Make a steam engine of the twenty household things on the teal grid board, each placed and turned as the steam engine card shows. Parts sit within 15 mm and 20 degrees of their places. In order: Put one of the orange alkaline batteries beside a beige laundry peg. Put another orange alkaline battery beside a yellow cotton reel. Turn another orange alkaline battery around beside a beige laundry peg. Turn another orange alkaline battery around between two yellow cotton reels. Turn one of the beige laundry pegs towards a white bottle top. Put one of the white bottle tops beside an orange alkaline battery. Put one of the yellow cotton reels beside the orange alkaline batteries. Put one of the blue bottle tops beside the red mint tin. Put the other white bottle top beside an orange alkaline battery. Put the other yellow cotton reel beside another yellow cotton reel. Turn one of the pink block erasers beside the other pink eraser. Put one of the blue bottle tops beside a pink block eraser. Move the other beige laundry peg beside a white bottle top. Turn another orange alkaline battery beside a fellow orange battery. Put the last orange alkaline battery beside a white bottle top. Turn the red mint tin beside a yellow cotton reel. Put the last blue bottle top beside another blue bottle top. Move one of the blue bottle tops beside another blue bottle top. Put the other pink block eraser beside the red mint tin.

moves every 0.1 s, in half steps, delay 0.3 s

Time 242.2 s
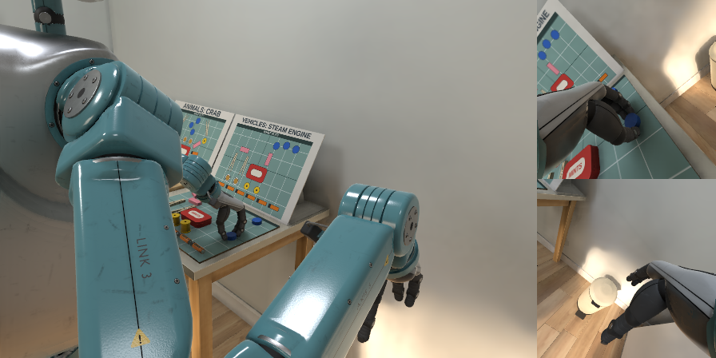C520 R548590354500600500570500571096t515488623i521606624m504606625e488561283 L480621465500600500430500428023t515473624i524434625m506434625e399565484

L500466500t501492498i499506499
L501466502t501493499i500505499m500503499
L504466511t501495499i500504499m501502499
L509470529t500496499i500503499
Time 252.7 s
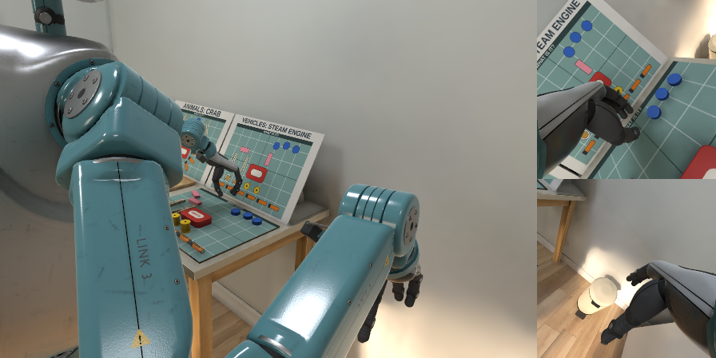C520 R548590354500600500570500571096t515488623i521606624m504606625e488561283 L469609512500600500413500451028t515474624i524431625m506431625e378547497

L414500571500506500500
L431500558500506500500
L451500543
L475500523
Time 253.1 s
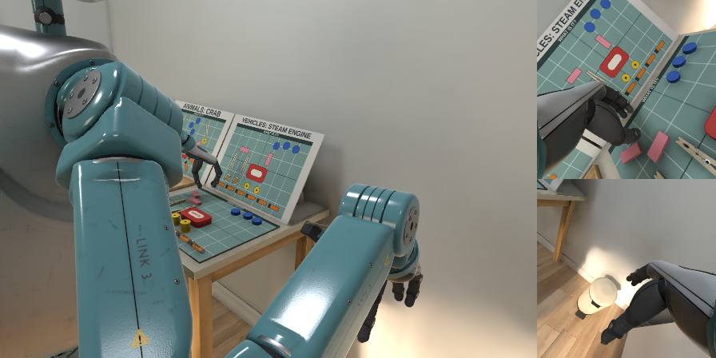C520 R548590354500600500570500571096t515488623i521606624m504606625e488561283 L450609528500600500410500456032t515476624i524430625m506429625e363540498

hold
L500500500
hold
L500504500
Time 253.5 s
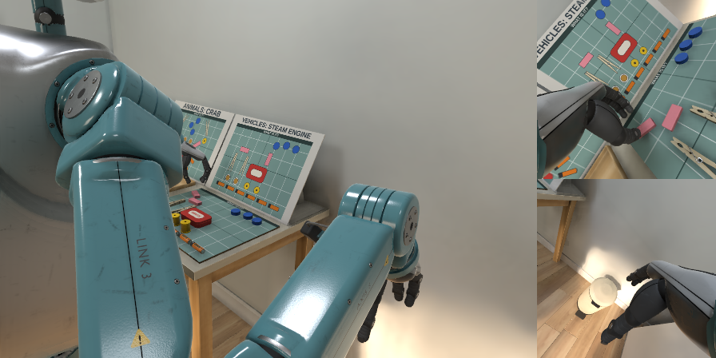C520 R548590354500600500570500571096t515488623i521606624m504606625e488561283 L441609536501600500409500458032t515476624i524430625m506429625e357538497

L500520500
L500538500
L500546500
L500546500
L500534500
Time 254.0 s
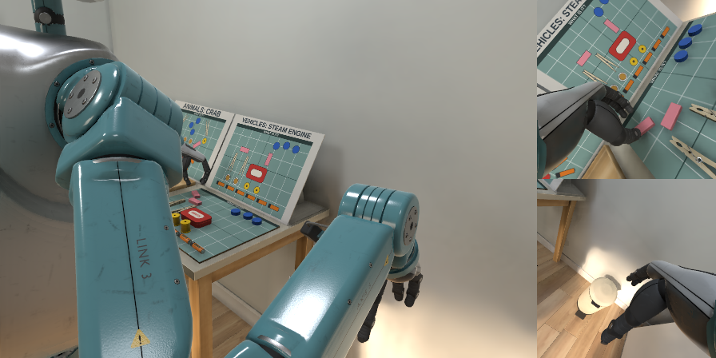C520 R548590354500600500570500571096t515488623i521606624m504606625e488561283 L441612536500600500409500458032t515476624i524430625m506429625e358539497

L500522500t500498500i500502500m500502500
L500512500t500495500i500504500m500504500
L500506500i500504500
Lt500496500i500504500m500504500
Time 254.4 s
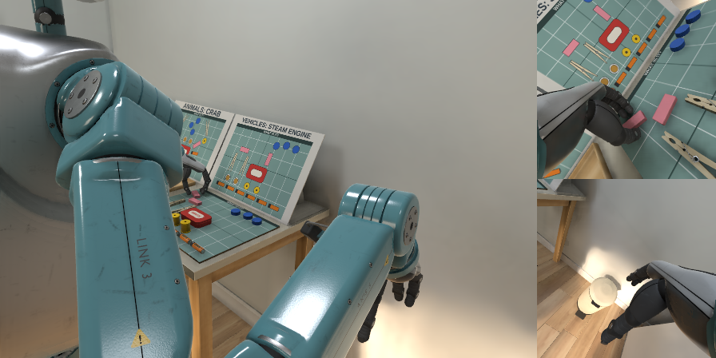C520 R548590354500600500570500571096t515488623i521606624m504606625e488561283 L441620536500600500409500458032t515476624i524430625m506429625e360543496

Lt500495500i500504500m500504500
Li500504500m500504500
Lt500495500i500504500m500504500
Lt500494499i500505500m500504500
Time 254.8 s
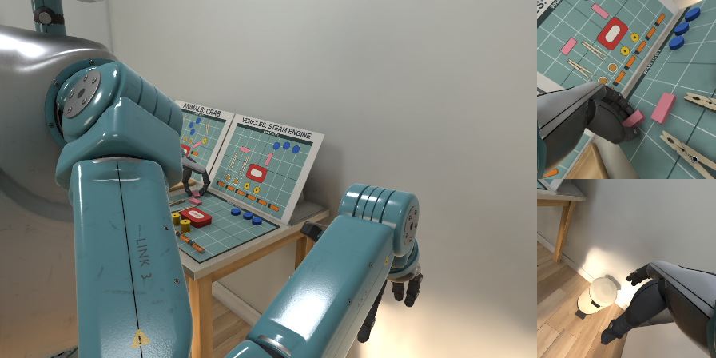C520 R548590354500600500570500571096t515488623i521606624m504606625e488561283 L441621536500600500409500458023t515473625i524434625m506434625e361544496

Li500505500m500504500
L501500502t500493498i499503499m500502499
L500490500t502479493i498509497m500508496
L500476500t503466486i497515494m499514493e495482504
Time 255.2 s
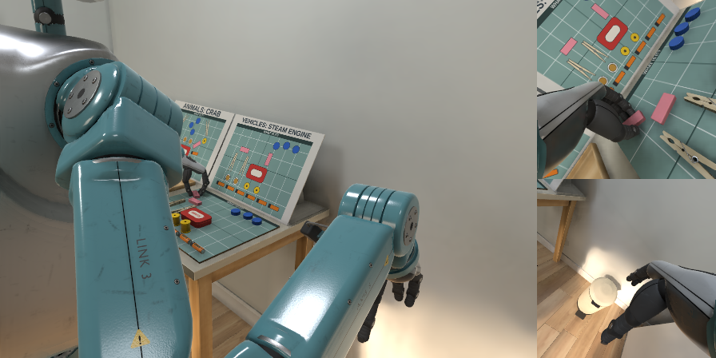C520 R548590354500600500570500571096t515488623i521606624m504606625e488561283 L441621536500600500409500458017t515470625i524438626m506438625e361543496

L500460500t504464483i497518493m499516492
L501452497500502500500t504464483i497519492m499517492
L508456488500512500500
L517464474500524500500
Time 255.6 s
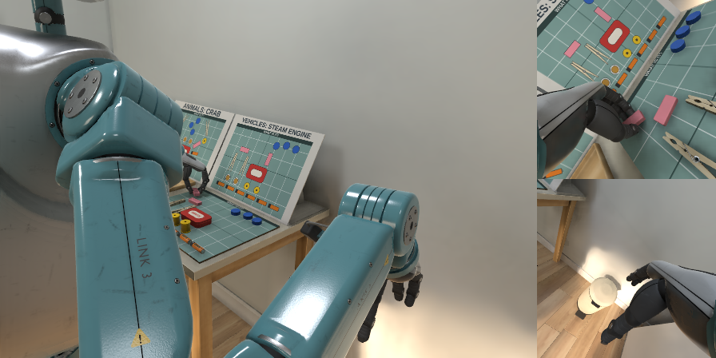C520 R548590354500600500570500571096t515488623i521606624m504606625e488561283 L441617536500600500409500458014t515468624i524439625m506438625e360542496

L531480453498540501500t505465483
L541494436498554501500
L551500422500566500500
L555500416500572500500
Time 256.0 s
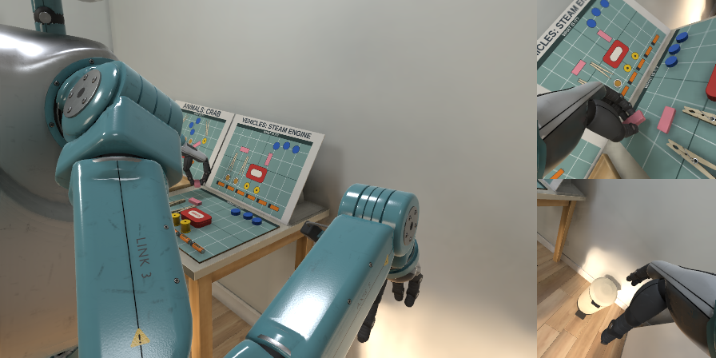C520 R548590354500600500570500571096t515488623i521606624m504606625e488561283 L444609532500600500405500469013t515467624i525439625m507438625e358538497

L556500413500572500500
L555502416500572500500
L550506420500568500500e572516501
L546510428500562500500e572514497
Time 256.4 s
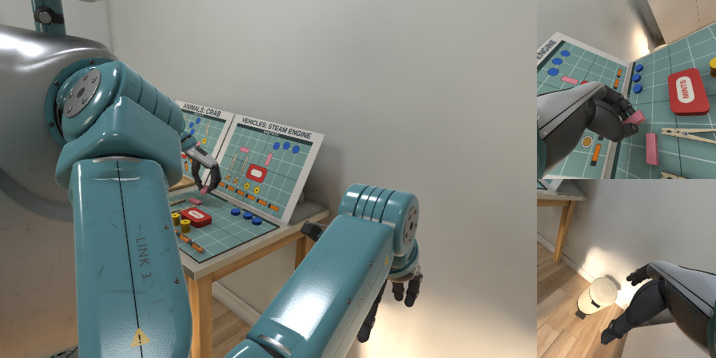C520 R548590354500600500570500571096t515488623i521606624m504606625e488561283 L455608515500600500402500518013t515467624i525439625m507438625e366541498

L534514445498548501500e560514493
L525512464498532501500
L510508483500514500500
hold
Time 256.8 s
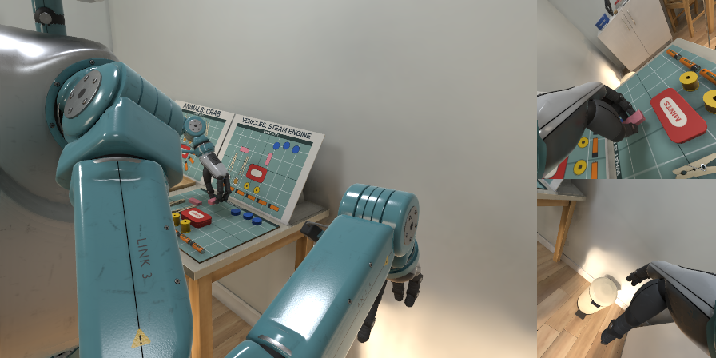C520 R548590354500600500570500571096t515488623i521606624m504606625e488561283 L466610498500600500422500562013t515467624i525439625m507438625e380545498

L500500500500500500500
hold
Lt506465483m498518491
L500502500
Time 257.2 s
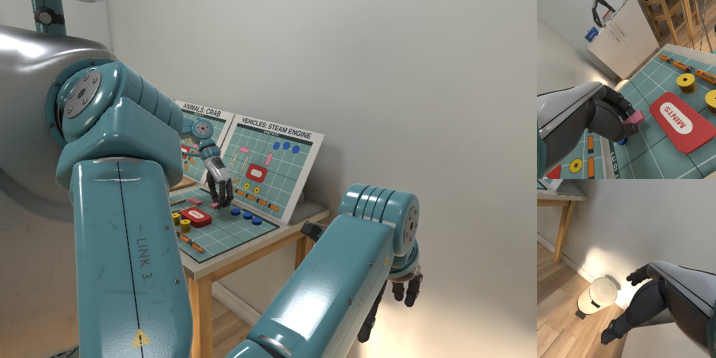C520 R548590354500600500570500571096t515488623i521606624m504606625e488561283 L467611495500600500428500570013t515467624i525439625m507438625e386547497

L500516500
L500530500
L500536500
L500534500
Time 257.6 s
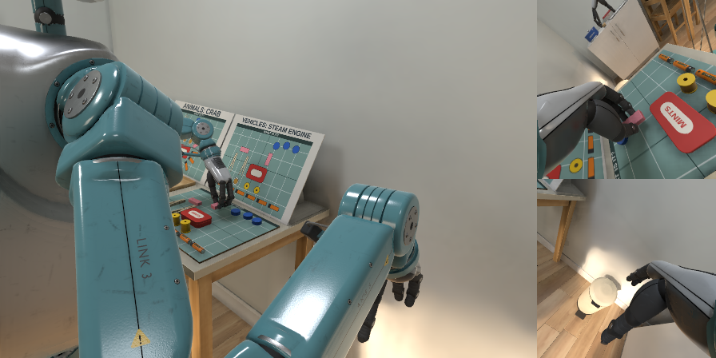C520 R548590354500600500570500571096t515488623i521606624m504606625e488561283 L468612495500600500428500570013t515467624i525439625m505439625e386547497

L500526500
L500516500t504472489i496515494m501513494
L500508500t501490497i499505498m500505498
L500504500t500501500i501500500m499500500
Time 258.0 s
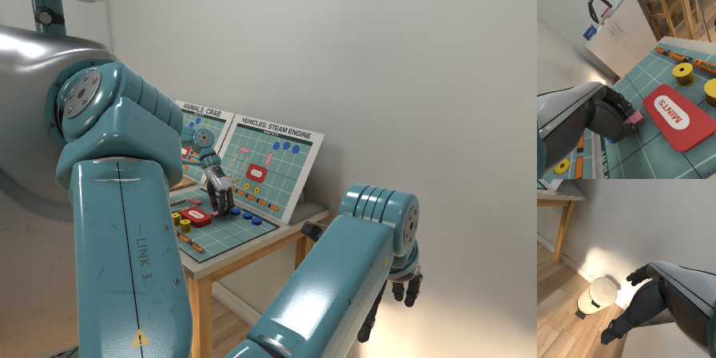C520 R548590354500600500570500571096t515488623i521606624m504606625e488561283 L468619495500600500428500570013t516468624i525439625m505439625e388550495

Lt500501500i501499500m499499500
Lt500501500i500498500m500498500
Lt500501500i500497500m500497500
Lt500506500i500494500m500494500
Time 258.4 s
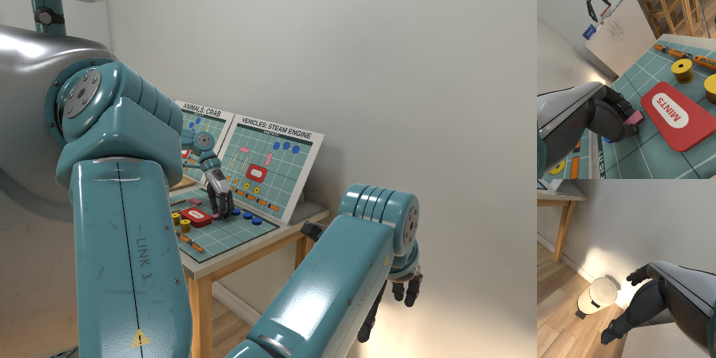C520 R548590354500600500570500571096t515488623i521606624m504606625e488561283 L468621495500600500428500570016t516470625i525438625m505438625e388551495

Li499495500m501494500
Lt500506500i499497500m501496500
L500498500m501500500
L500488500t499503500m501501500
L500474500t499500500
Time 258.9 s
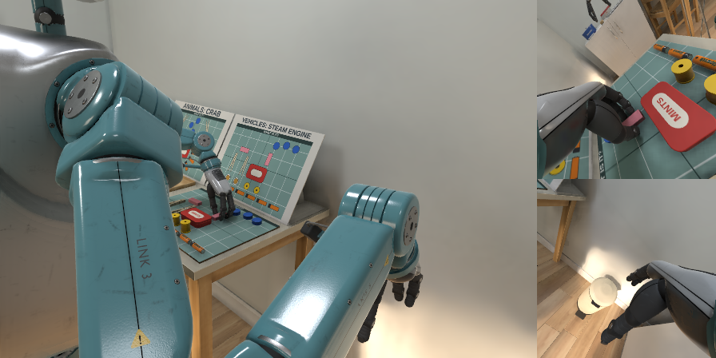C520 R548590354500600500570500571096t515488623i521606624m504606625e488561283 L468621495500600500428500570025t516473624i525433625m505432625e388551495

L500462500t500498500
L498456501t500501500i500497500m500496500
L484458504500494500500t500508500i500491500m500491500
L465464505500484500500t500514500i500486500m500486500e448472514
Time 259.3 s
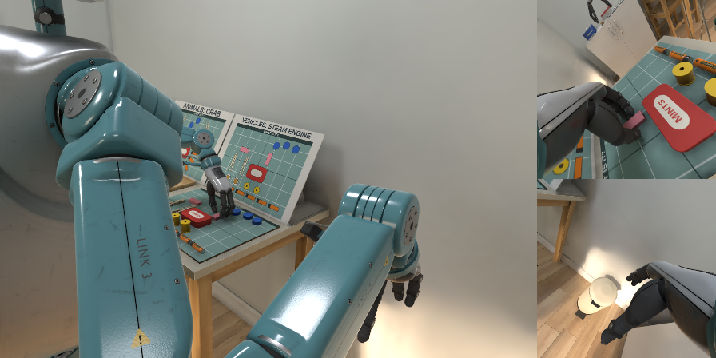C520 R548590354500600500570500571096t515488623i521606624m504606625e488561283 L468618495500600500428500570029t515477624i524432625m506432625e387550495

L442470506500472500500t500513500i500487500m500487500
L420472510500462500500m500492500
L404468513498454501500
L397458513498452501500
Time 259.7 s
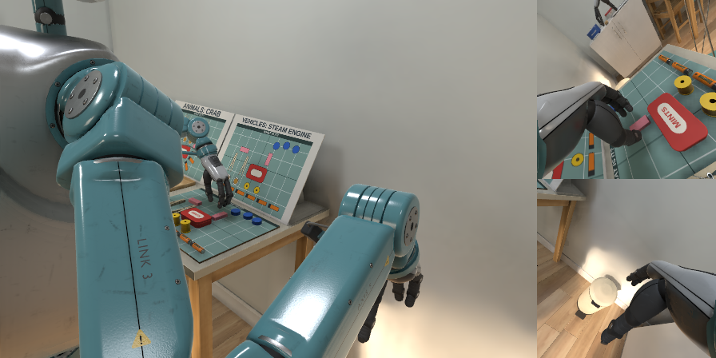C520 R549590354500600500570500571096t515488623i521606624m504606625e488561283 L464609496500600500424500565043t515482625i524424626m506424625e381545498

L397454511500452500500
L395454512500450500500
L396452514497450499500
L396452514497450499500
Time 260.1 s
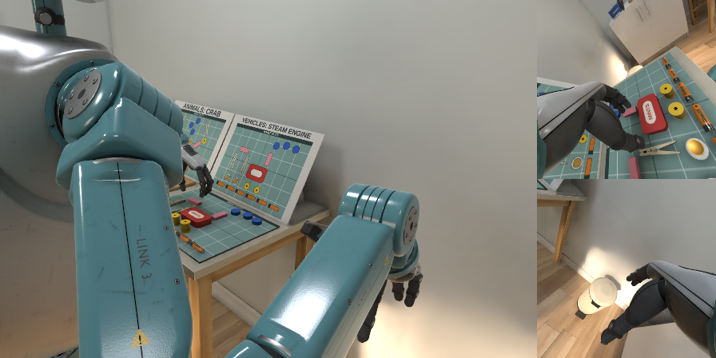C520 R548590354500600500570500571096t515488623i521606624m504606625e488561283 L445602498500600500407500538059t515490624i524416625m506416625e356537497

L396454514498450501500
L396454514499450503500
L396454514501450502500e428440412
L397454513500452500500
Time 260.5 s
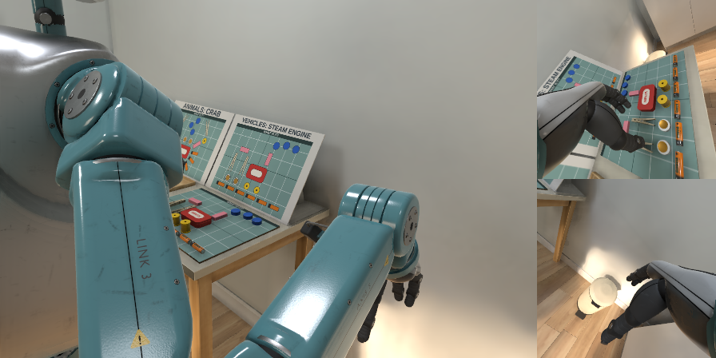C520 R548590354500600500570500571096t515488623i521606624m504606625e488561283 L422591501501600500400501501059t515491624i524416625m506416625e331523485

L401456511500454500500
L411460510498458501500
L435470509498468501500
L457480506500478500500
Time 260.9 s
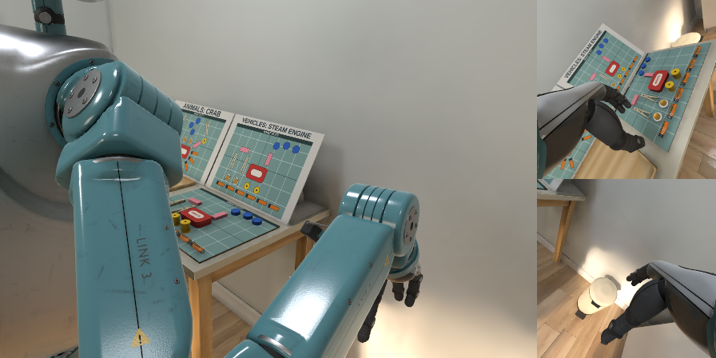C520 R548590354500600500570500571096t515488623i521606624m504606625e488561283 L399581504500600501406500465059t515491624i524416625m506416625e315510466

L478490504
hold
hold
hold
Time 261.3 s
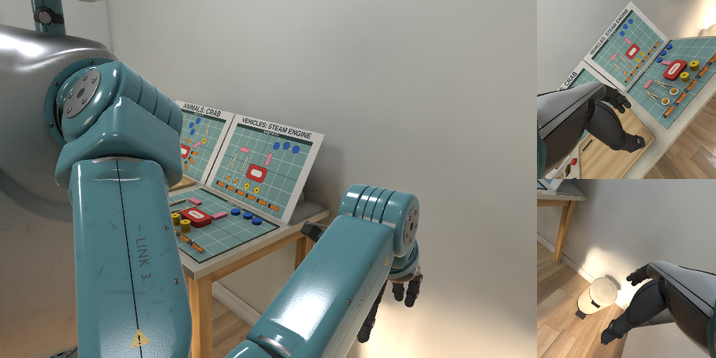C520 R548590354500600500570500571096t515488623i521606624m504606625e488561283 L385575505500600500418500442059t515491624i524416625m506416625e310502451

hold
hold
hold
hold
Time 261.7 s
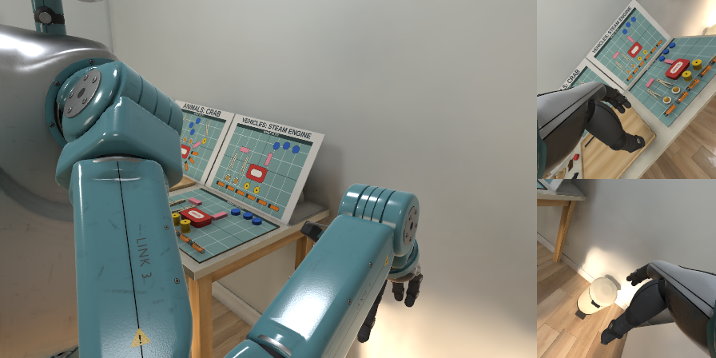C520 R548590354500600500570500571096t515488623i521606624m504606625e488561283 L384574505500600500419500442059t515491624i524416625m506416625e310502451

hold
hold
hold
hold
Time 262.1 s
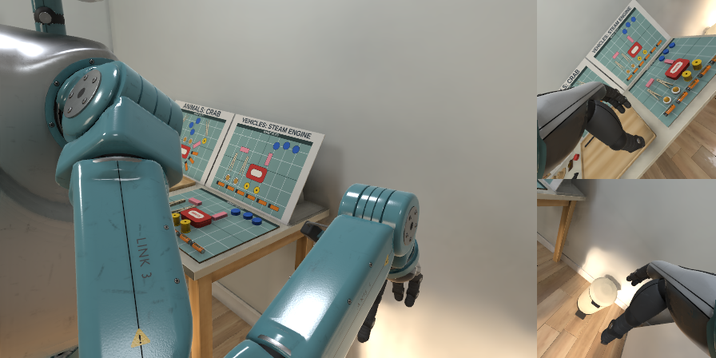C520 R548590354500600500570500571096t515488623i521606624m504606625e488561283 L384574505500600500419500442059t515491624i524416625m506416625e310502451

done
